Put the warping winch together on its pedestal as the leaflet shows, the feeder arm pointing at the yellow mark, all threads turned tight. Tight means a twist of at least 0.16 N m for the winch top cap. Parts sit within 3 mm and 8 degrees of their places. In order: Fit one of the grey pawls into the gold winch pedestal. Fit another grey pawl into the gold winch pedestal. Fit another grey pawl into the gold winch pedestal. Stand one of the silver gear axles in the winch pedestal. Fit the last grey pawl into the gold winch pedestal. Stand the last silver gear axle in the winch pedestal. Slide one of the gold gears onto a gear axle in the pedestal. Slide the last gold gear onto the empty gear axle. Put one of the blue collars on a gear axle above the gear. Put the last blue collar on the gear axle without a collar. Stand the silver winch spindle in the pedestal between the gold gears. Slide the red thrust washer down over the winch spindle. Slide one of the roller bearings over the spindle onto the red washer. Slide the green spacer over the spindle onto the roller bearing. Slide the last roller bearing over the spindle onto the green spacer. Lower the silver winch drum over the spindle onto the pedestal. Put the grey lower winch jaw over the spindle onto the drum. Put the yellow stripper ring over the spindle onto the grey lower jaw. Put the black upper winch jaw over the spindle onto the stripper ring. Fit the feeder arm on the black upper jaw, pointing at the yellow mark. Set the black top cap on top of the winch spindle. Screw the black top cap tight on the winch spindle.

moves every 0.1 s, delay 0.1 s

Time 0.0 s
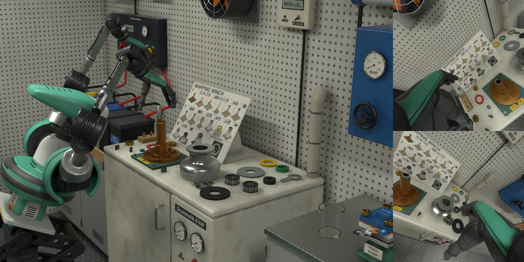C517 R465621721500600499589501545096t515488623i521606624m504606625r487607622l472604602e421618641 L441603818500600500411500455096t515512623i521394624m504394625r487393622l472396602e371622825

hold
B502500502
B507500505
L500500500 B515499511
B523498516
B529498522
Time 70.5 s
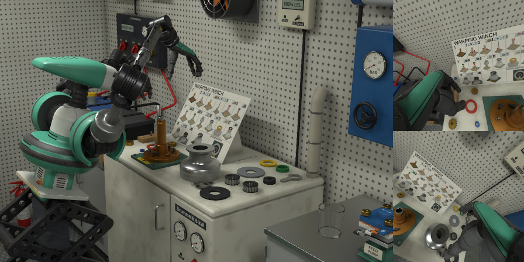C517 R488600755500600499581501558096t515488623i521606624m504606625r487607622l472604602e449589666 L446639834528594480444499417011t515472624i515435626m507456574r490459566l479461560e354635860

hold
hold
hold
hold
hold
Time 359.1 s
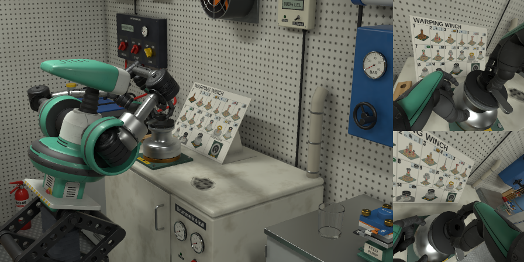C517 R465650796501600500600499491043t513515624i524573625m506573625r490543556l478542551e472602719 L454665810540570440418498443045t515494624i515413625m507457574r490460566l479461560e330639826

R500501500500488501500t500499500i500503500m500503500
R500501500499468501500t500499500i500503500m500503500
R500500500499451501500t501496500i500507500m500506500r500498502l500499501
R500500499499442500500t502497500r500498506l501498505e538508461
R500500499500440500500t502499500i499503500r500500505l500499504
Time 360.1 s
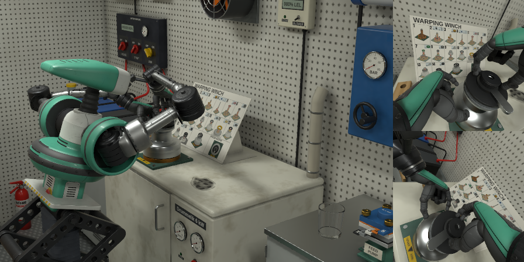C517 R465650796500600500525500597054t514512625i523581626m506581626r490541563l478539558e496615696 L454665810540570440418498443045t515494624i515413625m507457574r490460566l479461560e330639826

R499500500500439501500r500500502e507536514
R499500501500439501500
R500500500499439500500r500499501
R499500500499439500500r500499501e481513542
R499499500500439500500
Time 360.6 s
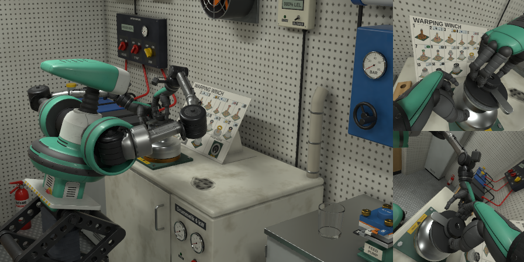C517 R465650796500600500430500571054t514512625i523581626m506581626r490541565l479539559e498632705 L454665810540570440418498443045t515494624i515413625m507457574r490460566l479461560e330639826

R499499500500440500500e464494549
R499500500499450500500t501505500i500495500m500495500e463485539
R499499500499471500500
Rt500505500i500495500m500495500
R501499499500498499500t500504500i500495500m500495500e497493501
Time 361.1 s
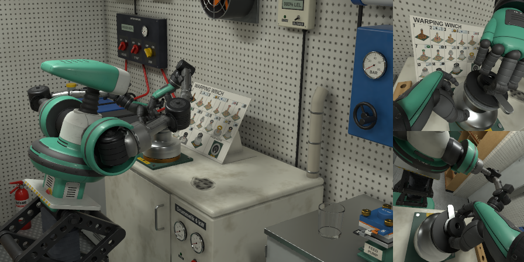C517 R465650796499600500400499492047t515515625i523577626m506578626r490540566l479539559e484629724 L454666811540570440418498443045t515494624i515413625m507457574r490460566l479461560e330639826

Rt500504500i500499500m500495500
Rt500501500i500498500m500499500
R500501499500510500500t501506499i500495499m500496499r500500499l500500499
R501500500500532500500t501512498i499492499m500494498r500500497l500500497
R501500499501551500500t501515498m500493498l501500497
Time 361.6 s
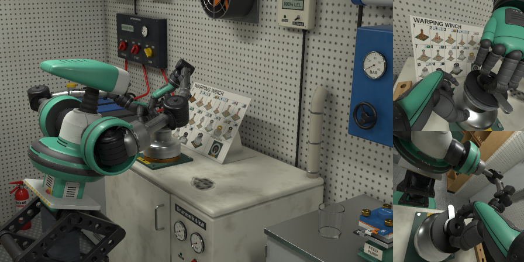C517 R465650796500600500400500494043t515517625i524576626m506575626r490540566l479539559e484627723 L454665811540570440418498443045t515494624i515413625m507457574r490460566l479461560e330639826

R501500499501560500500i499493499m500494498r500500497
R501500499501561500500t501513498r500500497l501501498e526488448
R501500500501561501500i499492499m500493498l500500498
R500500500502561500500r500500497l500500498e505467459
R500500500502562500500l500500498
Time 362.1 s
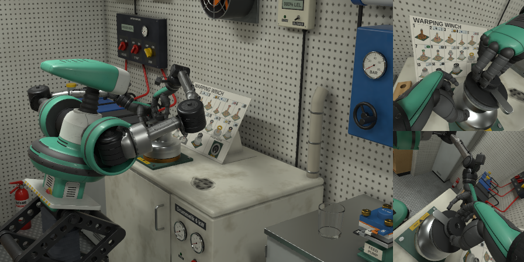C517 R465650796500600499437501578041t515519625i524576626m506574625r490540561l479540555e498624701 L454665810540570440418498443045t515494624i515413625m507457574r490460566l479461560e330639826

R500499500501561500500m500494498r500501497l500501498
R501499500501561501500e475453495
R501499500501561500500
R501499500501561499500t502514497r499501499l500501499
R501499501501561499500t501512498i499494499m500495499e464476532
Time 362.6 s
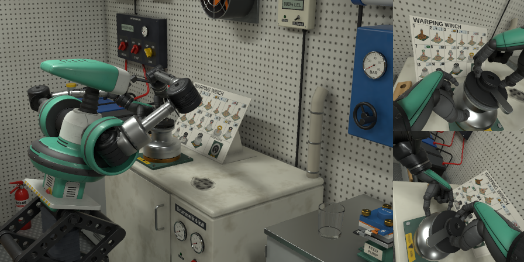C517 R465650795499600500536501593041t515518625i524575626m506574625r490541558l479540552e490603694 L454665810540570440418498443045t515494624i515413625m507457574r490460566l479461560e330639826

R501498501501561500500t502514498i499493499r500501499l500501499e467489540
R500498501501561500500r500501499
R500498501501561500500t502515497i499495499e471510548
R499498501501551499500m500497499r500501499e481520542
R500499501500529500500
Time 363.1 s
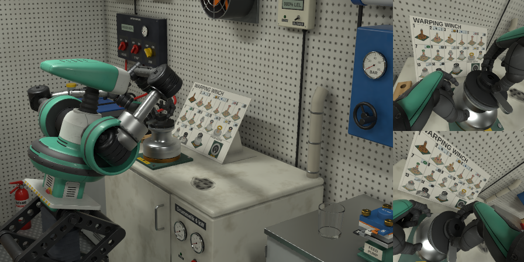C517 R465650795500600501599500517041t514516625i523573626m506572625r490542556l478542551e474598712 L454665810540570440418498443045t515494624i515413625m507457574r490460566l479461560e330639826

hold
hold
Rt506516498m500496499
R501498501500500501500t504513498i500496499m500497499
R501499501t501505500i500498500m500499500
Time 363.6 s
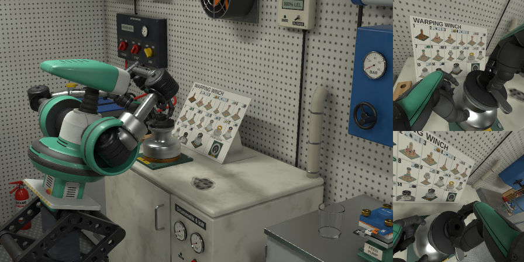C517 R465650795501600500600499491041t513517624i523574625m506573625r490543556l478542551e471602719 L454665810540570440418498443045t515494624i515413625m507457574r490460566l479461560e330639826

R501499501500499501500t499500500i500501500m500501500
Rt500499500
R500500500500496501500t501499500i500502500m500502500
R500501500500479501500t501499500i500503500m500503500
R500501500499458501500t501496500i500506500m500507500r500500501l500500501
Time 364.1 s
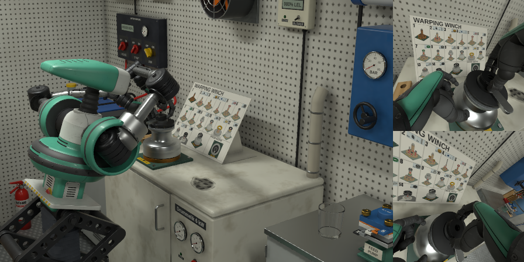C517 R465650796500600501600500495046t512514624i523575625m506575625r490543556l478542551e472602719 L454665811540570440418498443045t515494624i515413625m507457574r490460566l479461560e330639826

R500500499499445501500t501496500r500500503l501498503e537505463
R500500499499441501500t502498500r500499504l501497504
R499500499500440500500t502501500r500498506l500499502
R499501500500439500500t501502500r500499504l500499505e536528467
R499500500500439501500r499500503
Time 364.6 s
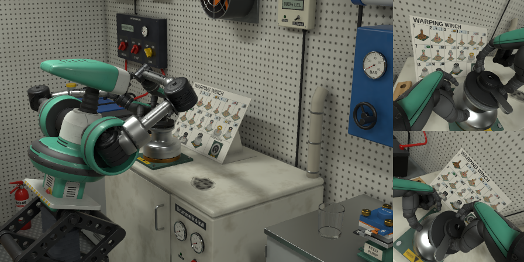C517 R465650796500600500562500578055t515511624i523581625m506581625r490541562l478540555e488606703 L454665810540570440418498443045t515494624i515413625m507457574r490460566l479461560e330639826

R500500500499439501500r500500502
R500500500500439501500r500500502
R500500500500439501500r500500502l500500501e511536508
R499500501500439501500
R499500501499440501500r500499501
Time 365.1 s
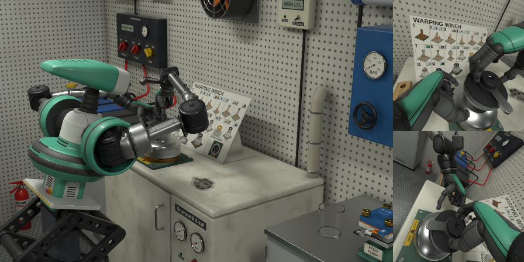C517 R465650795501600500464500593054t515512624i523581625m506581625r490541565l478539559e500624697 L454666810540570440418498443045t515494624i515413625m507457574r490460566l479461560e330639826

R499500500499440501500
R499500500500439501500e477510546
R499500500500439500500
R499499500500442500500t500502500i500498500m500498500e461487546
R499499499499460500500t500505500i500495500m500495500
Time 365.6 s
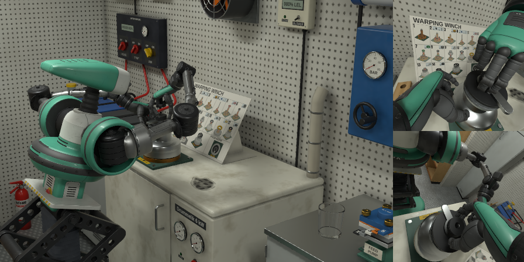C517 R465650796499600501401499517054t515512624i523581625m506581625r490540566l478539559e492632716 L454665810540570440418498443045t515494624i515413625m507457574r490460566l479461560e330639826

R500499499500481499500t500505500e484486514
Rt500505500i500495500m500495500
Rt500504500i500495500m500495500
Rt500504500i500499500m501500500
R500500500499502500500t501504499i500498499m500498499
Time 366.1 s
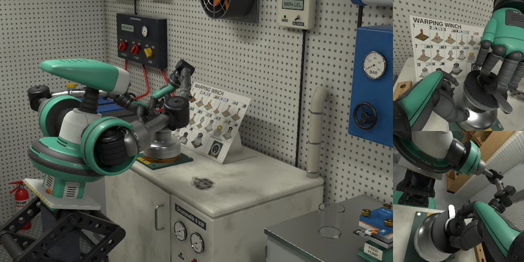C517 R465650796499600501400500490043t515517625i524575626m506575626r490540566l478539559e484628724 L454665810540570440418498443045t515494624i515413625m507457574r490460566l479461560e330639826

R501500500500520500500t501510498i500495499m500496498r500500498l501501498
R501500500500542500500t501514497i499492499m500493498r500500497
R501500499501557500500r500500497l501501497e538498448
R500500499501561500500t501514498i499491499m500493499r500500497
R500500500501562500500r500500497l500500498e521482449
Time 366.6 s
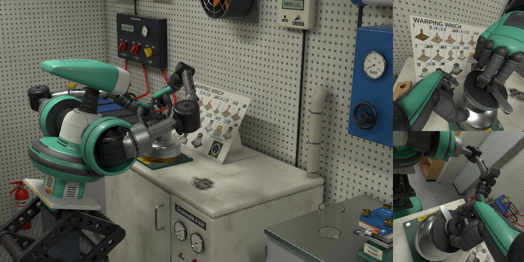C517 R465650796500600500411500546041t515519624i524576625m506575625r490540563l479540557e493628713 L454665810540570440418498443045t515494624i515413625m507457574r490460566l479461560e330639826

R500499500501561500500t502513498r500500497l500500498
R501499500501560500500i499492499r500500497l500500498e499463465
R501499500502559500500
R501499500501559500500t502514498r500501497l500501498
R500499500501560500500e471454501
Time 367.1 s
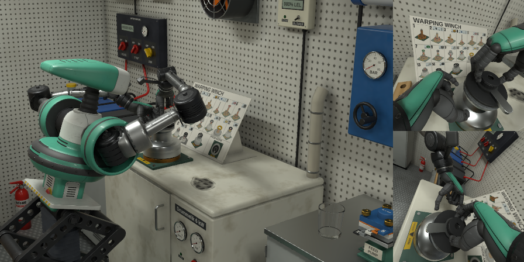C517 R465650796500600500493500600041t515518624i525575626m506574625r490540559l479540554e497614693 L454665810540570440418498443045t515494624i515413625m507457574r490460566l479461560e330639826

R501499501501561500500
R501499501501561500500r500501499l500501498
R501498501501561500500e467484536
R501498501501562500500
R500498501501562500500i498494499m500496499r499502499
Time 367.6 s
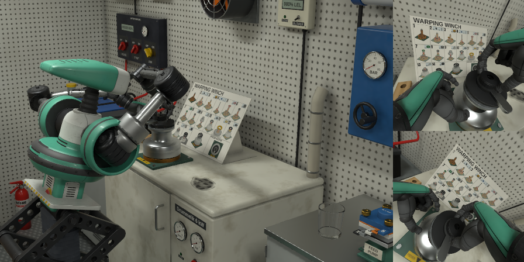C517 R465651795499600500582500557041t515517625i524573626m506573625r490541556l478542551e481597701 L454665810540570440418498443045t515494624i515413625m507457574r490460566l479461560e330639826

R500498501501560499500e473514548
R500498501500542499500e487521537
R500499500500520500500t504517497i499496499
hold
Rt506516498
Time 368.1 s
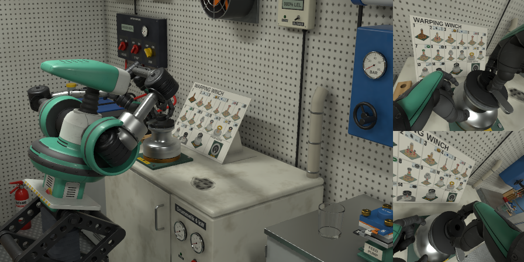C517 R465651796501600501600499491041t513517624i523573625m506573625r490543556l478542551e471601718 L454665811540570440418498443045t515494624i515413625m507457574r490460566l479461560e330639826

hold
R501499501t503510499i500497499m500498499
Rt500502500i500499500m500499500
R501500501499499501500t499499500i500501500m500501500
Rt500499500i500502500m500502500
R500501500499490502500t501499500i500503500m500503500
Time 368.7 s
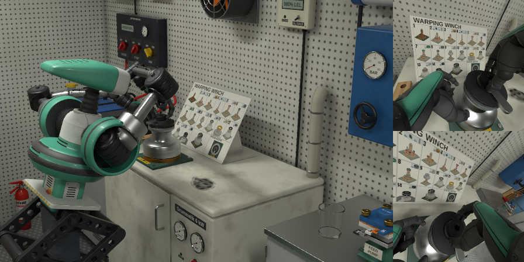C517 R465650796501600501600499491044t513514625i523574625m506573625r490543556l478542551e471601719 L454665810540570440418498443045t515494624i515413625m507457574r490460566l479461560e330639826

R499501500499470501500t501499500i500503500m500503500
R500500499499452501500t501496499i500506500m500506500r500498502l500499502
R500500499500443501500t501497499r500499504l500499503e539507461
R500500499500440501500t501500500r500497504l501498506
R499500500500439500500r500499506l500499504
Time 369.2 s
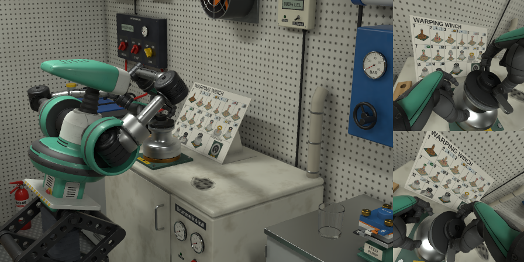C517 R465651796499600500589501545055t514511624i523580625m506580625r490542558l478541552e482603708 L454665810540570440418498443045t515494624i515413625m507457574r490460566l479461560e330639826

R499501500500439500500r500500504l500500502e534530469
R500500500500440501500r500500504l500500502
R500500500499440501500
R500499500499440501500r500500502
R499500500500439501500l501500501e509537513
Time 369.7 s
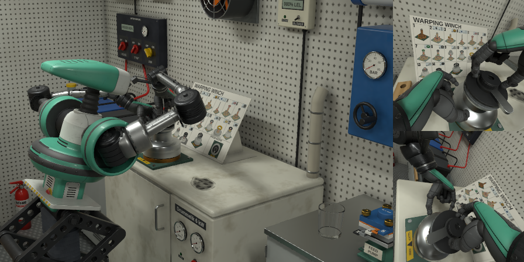C517 R465651796500600500507500600054t515512625i523581625m506581625r490540565l478540558e497617695 L454665810540570440418498443045t515494624i515413625m507457574r490460566l479461560e330639826

R499500500500439501500r500500501l501500501
R499500501500439501500
R499500500500439501500l500500501
R499500500500439500500l500499501e474506548
R499500500500439500500
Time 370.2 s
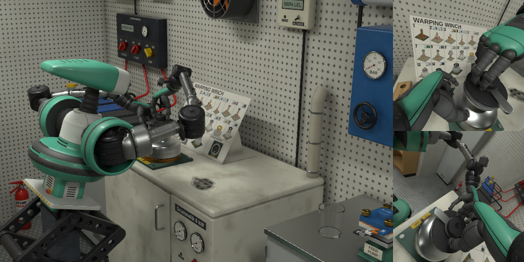C517 R465651796500600500418500557054t515512625i523581625m506581625r490540566l479540559e497632708 L454665810540570440418498443045t515494624i515413625m507457574r490460566l479461560e330639826

R499499500499448499500t500505500i500496500m500495500e461484543
R499499499499470499500i500495500
R500498499500489499500t500505500i500495500m500495500e490486506
Rt500504500i500495500m500495500
Rt500499500i500495500m500495500
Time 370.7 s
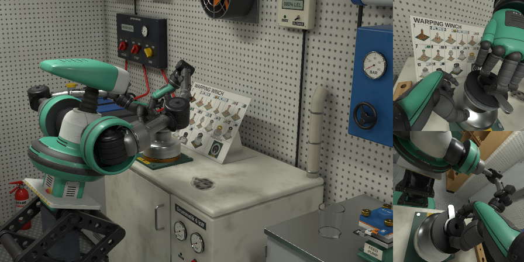C517 R464651796499600501400499491045t515516625i523577625m506576625r490540566l478539560e484628724 L454665811540570440418498443045t515494624i515413625m507457574r490460566l479461560e330639826

R500500500500500499500t501503500i500498500m500498500
R501500500500499499500t502513498i500494499m500494498r500500498l501501498
Rt502523495i499490498m500490497r500500497
R501500500500509500500t502526494i499487498m500488496r500500497l501500497
R501500500500532500500t502526494i498485497m500485496r500500497l501500497
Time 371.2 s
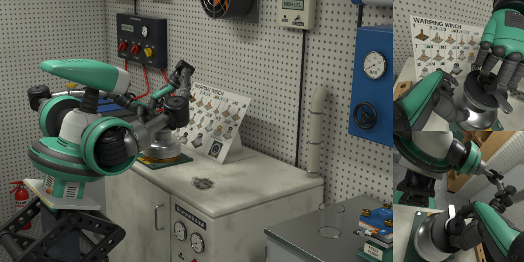C517 R465651796500600501401500490041t515519624i524575626m506574626r490540564l479539558e484627724 L454665810540570440418498443045t515494624i515413625m507457574r490460566l479461560e330639826

R501500500500552500500r500500497
R501500499501563500500r500500497l500500498e536495444
R501500499501564500500t502526493r500500497l500500498
R501500499501563500500e515472450
R501500500501562501500i499485497r500501497l500501498
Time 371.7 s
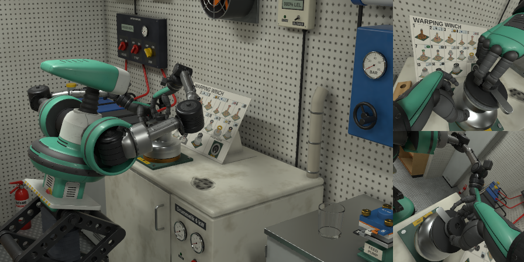C517 R465651796501600500424501565040t515519624i524575626m506574626r490540560l479539554e497626704 L454665810540570440418498443045t515494624i515413625m507457574r490460566l479461560e330639826

R501500500501561500500
R501499500502556500500e484457483
R501499500502536500500r500501499l500501499
R501499500501516500500
hold
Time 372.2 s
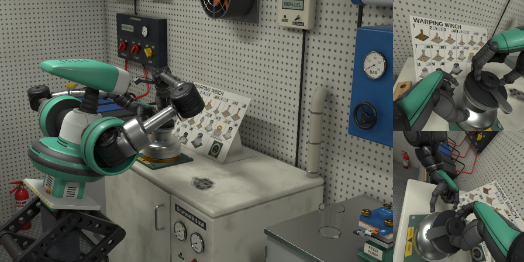C517 R465651796500600501506499600040t515519624i524574626m507573626r490541557l478541552e494608692 L454665810540570440418498443045t515494624i515413625m507457574r490460566l479461560e330639826

Rm499487495r499501499l500501499
hold
R500499500500503500500
R501500500500510500500
R501500500500515500500
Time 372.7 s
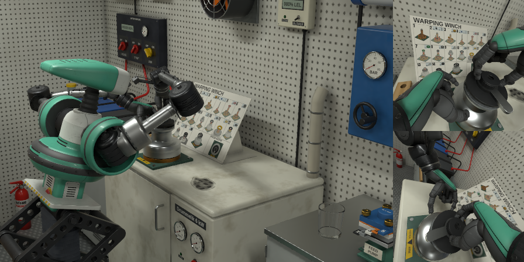C517 R465651796500600500511500599040t515518624i524574626m506573625r490542556l478542551e493607692 L454665810540570440418498443045t515494624i515413625m507457574r490460566l479461560e330639826

R501499500500517500500
R501499500500518500500
R501499500501518500500e487485504
R501499500501518499500
R501499500500517499500
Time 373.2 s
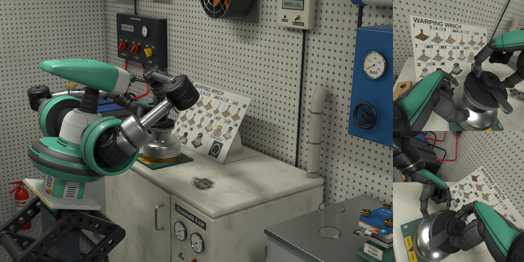C517 R465651796499600500538500593040t515518624i524573626m506573625r489542556l478542551e489602693 L454665810540570440418498443045t515494624i515413625m507457574r490460566l479461560e330639826

R501499501500517500500
R501499501500518500500
R501499500500518500500
R501499500500518499500e492497511
R501499500501518500500
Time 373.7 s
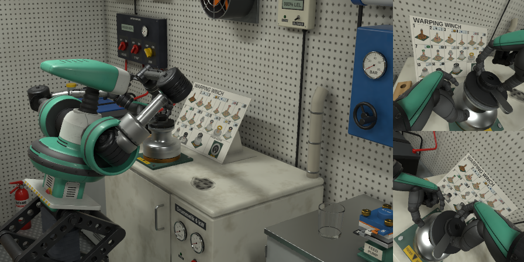C517 R465651796499600500563500577040t513518624i524573625m506573625r489542556l478542551e483597697 L454665810540570440418498443045t515494624i515413625m507457574r490460566l479461560e330639826

R501499500501518500500
R501499500500518500500t507528493i498488497m500488496r500501500e491499513
R501498500500518499500e494504515
R501499500500516499500t509528493
R501499500500511500500
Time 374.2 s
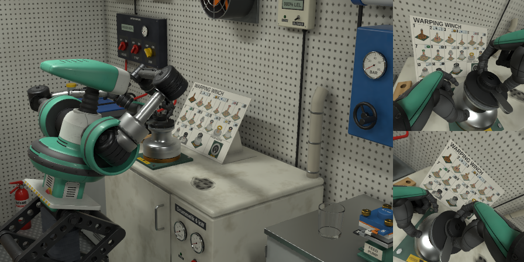C517 R464651796500600501583500555040t510518624i525572625m507573625r490543556l478542551e480597703 L454665810540570440418498443045t515494624i515413625m507457574r490460566l479461560e330639826

R501498500500508500500t511528493i497489497
R501498500500507500500
R501498500500507500500t512528493
R501499500500507500500
R501498500500507500500
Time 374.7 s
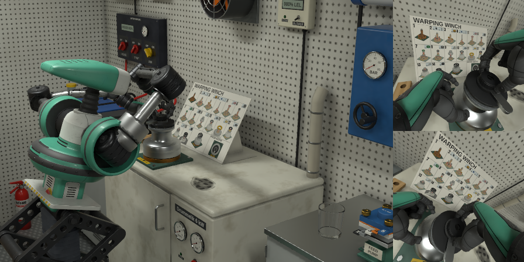C517 R465651796500600500590500543040t511517624i524572625m507573625r490543556l478542551e477597707 L454665810540570440418498443045t515494624i515413625m507457574r490460566l479461560e330639826

R500500500500498500500t513529493i497488497
hold
hold
hold
hold
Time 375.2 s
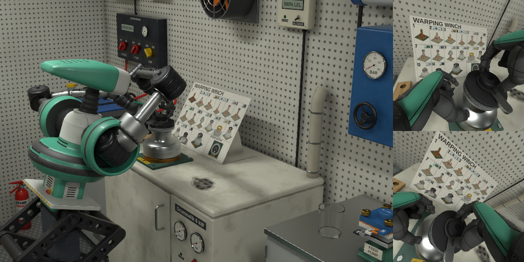C517 R465651795499600501590500543040t512517624i524572625m507573625r490543556l478542551e478597706 L454665810540570440418498443045t515494624i515413625m507457574r490460566l479461560e330639826

Rt507516497i499493498m499493498
Rt501502500i500499500m500499500
Rt500499500i500501500m500501500
Rt501499500i500502500m500502500
Rt501499500i500502500m500502500
Rt501498500i500503500m500503500
Rt502494500i500507500m500507500r500499502l500499501
Rt503495500i500507500m500507500r500499504l501497503
Rt502498500l501498506
